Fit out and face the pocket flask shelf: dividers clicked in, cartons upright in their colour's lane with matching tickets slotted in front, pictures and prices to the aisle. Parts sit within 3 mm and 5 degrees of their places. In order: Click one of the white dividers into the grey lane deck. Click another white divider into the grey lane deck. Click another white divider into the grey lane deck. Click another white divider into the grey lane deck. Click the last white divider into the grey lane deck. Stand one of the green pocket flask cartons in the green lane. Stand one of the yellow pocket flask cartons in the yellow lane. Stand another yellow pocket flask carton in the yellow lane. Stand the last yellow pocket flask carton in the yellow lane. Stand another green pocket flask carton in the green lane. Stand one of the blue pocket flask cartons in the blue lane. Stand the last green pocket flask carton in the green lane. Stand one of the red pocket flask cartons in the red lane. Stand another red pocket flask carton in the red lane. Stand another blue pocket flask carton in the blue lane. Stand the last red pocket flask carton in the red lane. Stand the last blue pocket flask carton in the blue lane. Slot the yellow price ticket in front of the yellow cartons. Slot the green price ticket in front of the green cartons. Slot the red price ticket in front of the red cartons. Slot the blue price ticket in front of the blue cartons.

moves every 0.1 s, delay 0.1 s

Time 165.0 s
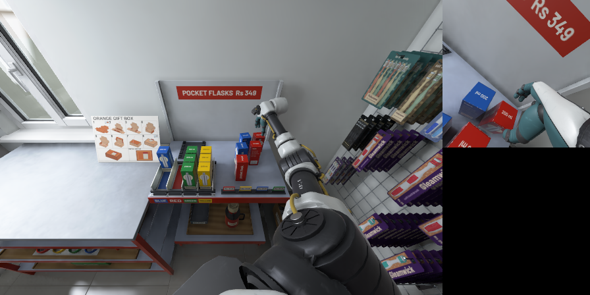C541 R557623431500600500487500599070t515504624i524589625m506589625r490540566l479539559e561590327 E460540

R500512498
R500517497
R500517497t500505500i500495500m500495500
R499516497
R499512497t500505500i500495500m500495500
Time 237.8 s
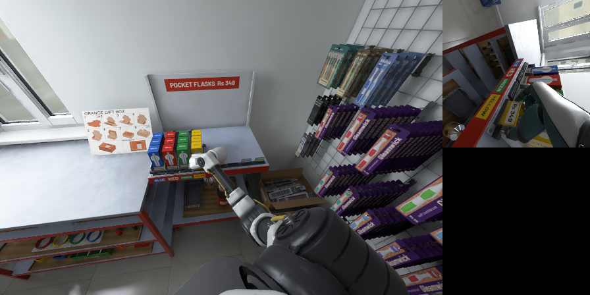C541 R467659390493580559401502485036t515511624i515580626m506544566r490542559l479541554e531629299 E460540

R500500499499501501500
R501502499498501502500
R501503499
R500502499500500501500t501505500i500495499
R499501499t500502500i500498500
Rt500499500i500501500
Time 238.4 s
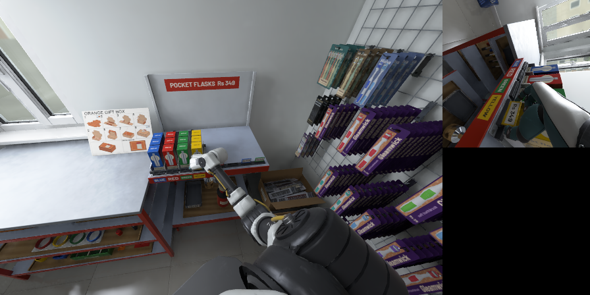C541 R467660391492581558401500486036t515511624i515580626m506544566r490542559l479541554e531629299 E460540

Rt500497500i500503500
Ri500503500
Rt500498500
Rt500501500i500502500m500499503r500500502l500500502
Rt500501500m500499505
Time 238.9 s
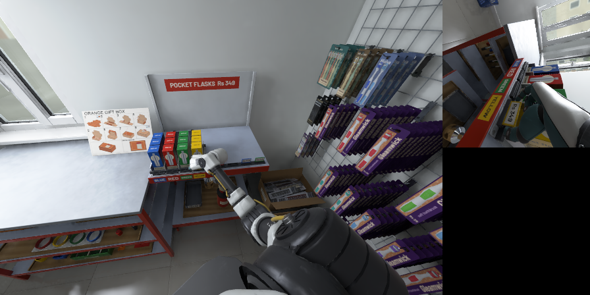C541 R467660391492581558401499486041t515508624i515583626m506544566r490542559l479541554e531629299 E460540

Rm500500505
Rm500500504r500500502l500500502
Rm500500503
Rr500500502l500500502
Rr500500502
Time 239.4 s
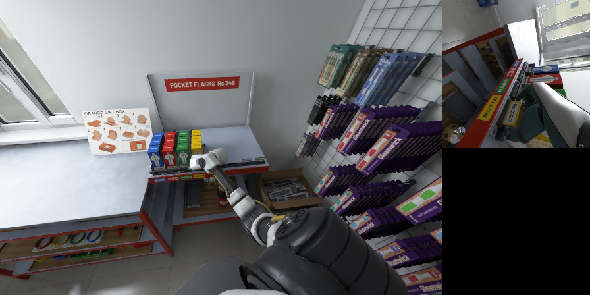C541 R467660391492581558401499486040t515509624i515584625m506544573r490541563l478541557e531629299 E460540

Rl500499501
hold
Rr500499501
Rl501499501
Rr500499501
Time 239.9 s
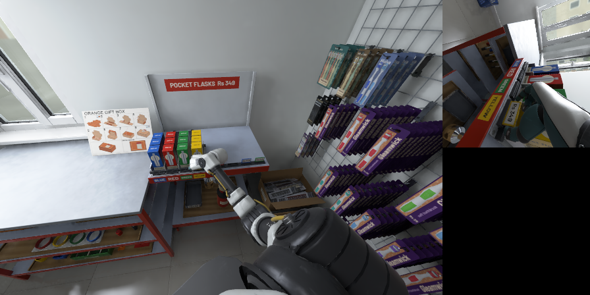C541 R467660391491581558401499486040t515509624i515584625m506544574r490541565l478540558e531629299 E460540

hold
hold
hold
hold
hold
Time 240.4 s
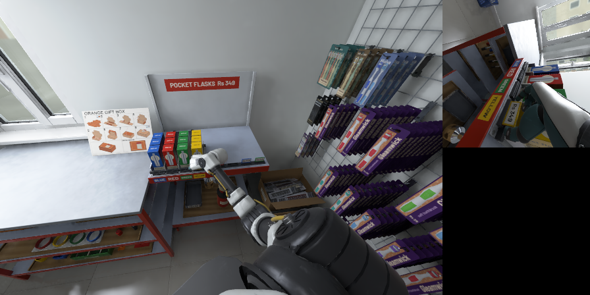C541 R467660391492581558401499486040t515509624i515584625m506544574r490540566l479539559e531629299 E460540

R500490498
R500480498
R500462499
R500447499t500496500i500505500
R500436500
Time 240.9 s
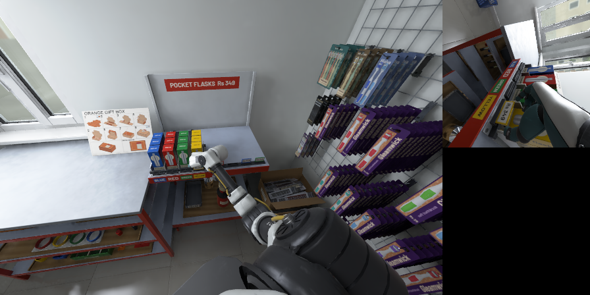C541 R467653390492581558401499486040t515509624i515584625m506544574r490540566l479539559e532628300 E460540

R503435501
R512443507t500498500
R523456514
R537474521
R549489526
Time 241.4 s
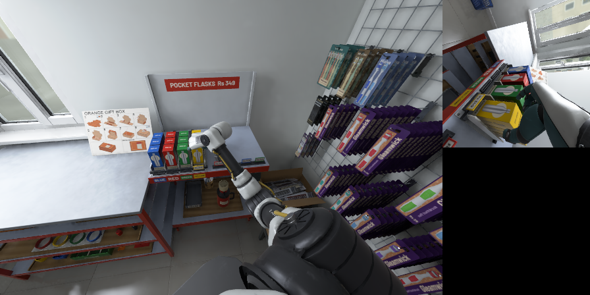C541 R472625394492581558401500486047t515504624i515589625m506544574r490540566l479539559e537620312 E460540

R559502528
R563508526
R565513521
R566517517501500500500
R566521512
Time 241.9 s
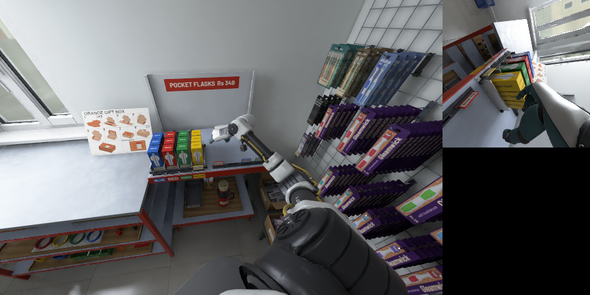C541 R500626407492581558401499486047t515504624i515589625m506544574r490540566l479539559e565603317 E460540

R566523508501500500500
R566525504
R566527500
R563527495
R559526492501500500500
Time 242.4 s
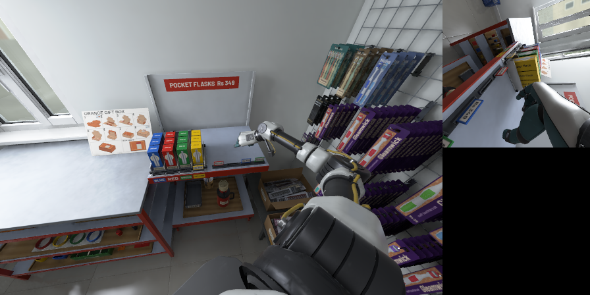C541 R533639411492580559401500486047t515504624i515589625m506544574r490540566l479539559e586583314 E460540

R549523491
R539519491
R525514492
R514509493
R505504495
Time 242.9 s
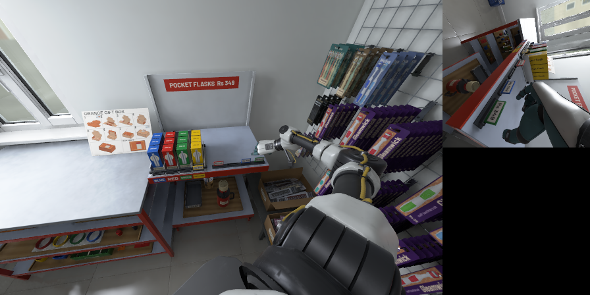C541 R557651408491579560401500486047t515504624i515589625m506544574r490540566l479539559e589577313 E460540

hold
hold
hold
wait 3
R498497498
hold
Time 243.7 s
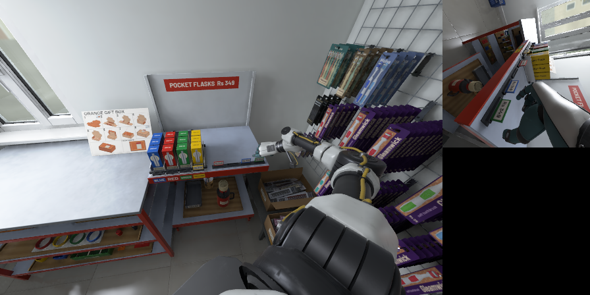C541 R558653408491580560401500486047t515504624i515589625m506544574r490540566l479539559e589578312 E460540

hold
hold
R499506498
R499513498t500505500i500495500
R498516498
R498513498t500505500i500496500
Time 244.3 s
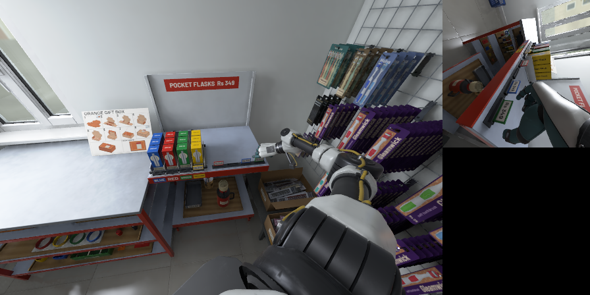C541 R558655407491580560401500486046t515505624i515588625m506544574r490540566l479539559e588581312 E460540

R498509498t500505500i500495500
R499505498
R499502498t500504500i500495500
Rt500501500i500498500
R499498499t501505500i501495500m500500498r500500498l500500498
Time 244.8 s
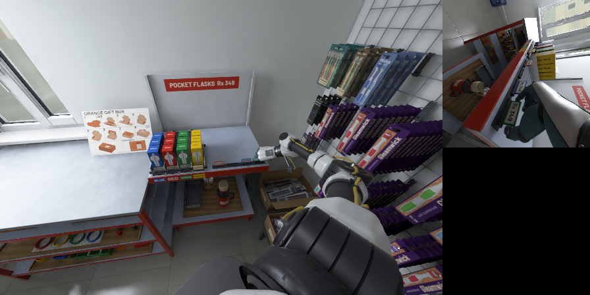C541 R558660407491580560401500486036t515511624i515582626m506544574r490540566l479539559e586587312 E460540

Rm500500497r500500497
Rt501506500i501494500m500500497l501500497
Rm500500497r500500497
Rm500500497r500500497l500500498
R499494498m500500497l500501498
R500486498
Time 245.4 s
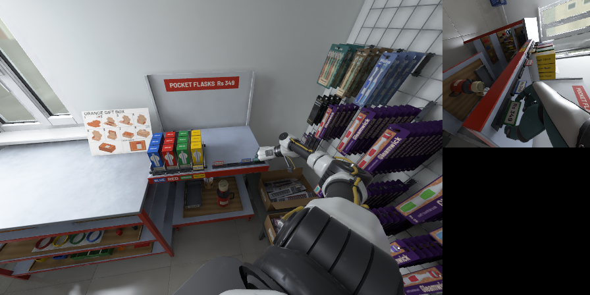C541 R558660407491580560401500486035t515512624i515581626m506544569r491540561l479539556e586587312 E460540

R497473501i500494499m500500498r499501499l500501499
R491461503
R478453507
R463451513
R450453517499500500500r500501499l500500499
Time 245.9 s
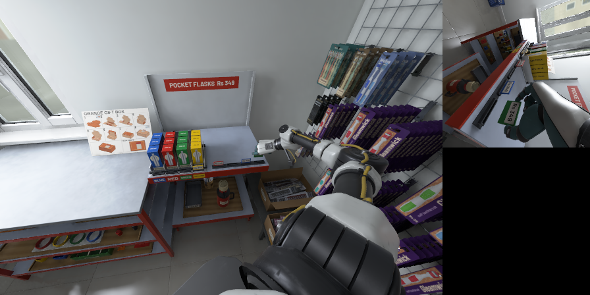C541 R554647409492580560401500486035t515511625i515580625m506544566r490541560l478540554e589575313 E460540

R443457518
R438461516
R436465513
R433468509501500500500
R431471504
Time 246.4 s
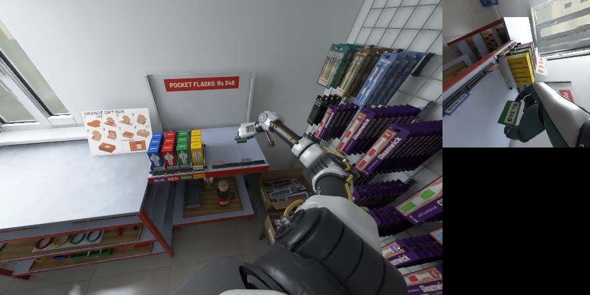C541 R526627417491581559401499486035t515511625i515581625m506544566r490542559l478540553e577588318 E460540

R430476498
R430481491501500500500
R431487484
R432493477501500501500
R433496471
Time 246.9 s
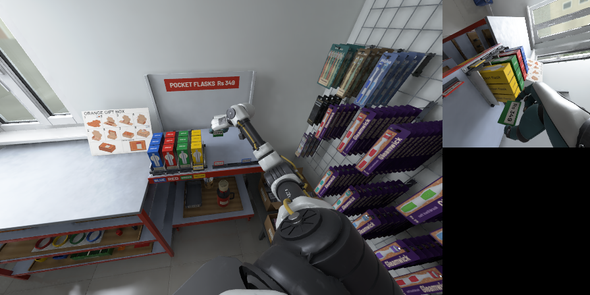C541 R492617415491580559401499486035t515511625i515581625m506544566r490542559l478540553e548603324 E460540

R435498465
R439499460
R443500457
R451503458
R462509464
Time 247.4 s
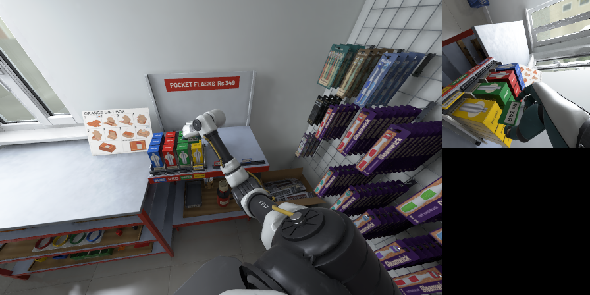C541 R460617398490580560401499486035t515511625i515581625m506544566r490542559l478540553e521616315 E460540

R475519474
R488531486
R496544495500500499500
R500556499
R500559499
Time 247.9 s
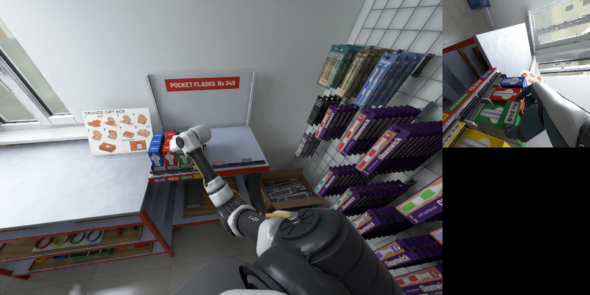C541 R449629388491580560401499486035t515511625i515581625m506544566r490542559l478540553e511623303 E460540

R500552498
R499538498500501500500
R500524498
R500513498
hold
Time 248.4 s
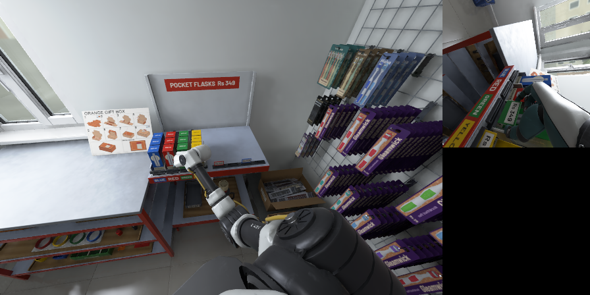C541 R449653388492580559401500487035t515511625i515581625m506544566r490542559l478540553e513627297 E460540

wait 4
R500498499
hold
R501498500
hold
R500498499
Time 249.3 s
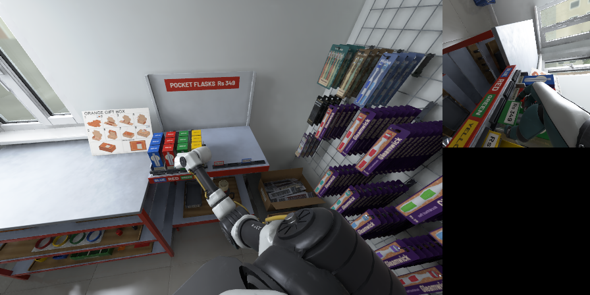C541 R449655388492580559401500487035t515511625i515581625m506544566r490542559l478540553e514628297 E460540

hold
R499498498501500499500
R498501498503499495500
R496505498505499491500
R496506498
R497504498
